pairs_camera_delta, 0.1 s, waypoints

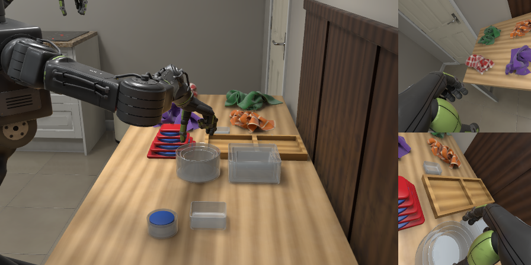R -7 6 1259, 0 92 39, 80 -23 55, 86, tips 15 -4 124, 24 97 126, 7 97 125, -10 40 66, -21 39 59. L -482 -465 1582, 0 93 37, -78 23 -58, 55, tips 15 -12 124, 21 -82 126, 4 -82 125, -12 -83 122, -27 -84 109. Base. Camera 591, 0 -93 -37

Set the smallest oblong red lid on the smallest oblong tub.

R: position x=-10 y=-10 z=+30 rotation rx=+0.1 ry=+6.7 rz=+2.3 grip=-1 thumb thumb_x=+0 thumb_y=+0 thumb_z=+0 index index_x=+0 index_y=+0 index_z=+0 middle middle_x=+0 middle_y=+0 middle_z=+0 ring ring_x=+0 ring_y=+0 ring_z=+0 little little_x=+0 little_y=+0 little_z=+0 | L: position x=-1 y=+0 z=+0 rotation rx=+0.0 ry=+0.0 rz=-0.1 thumb thumb_x=+0 thumb_y=+0 thumb_z=+0 index index_x=+0 index_y=+0 index_z=+0 middle middle_x=+0 middle_y=+0 middle_z=+0 ring ring_x=+0 ring_y=+0 ring_z=+0 little little_x=-1 little_y=-1 little_z=+0 | base forward=+0 left=+0 turn_left=+0.0
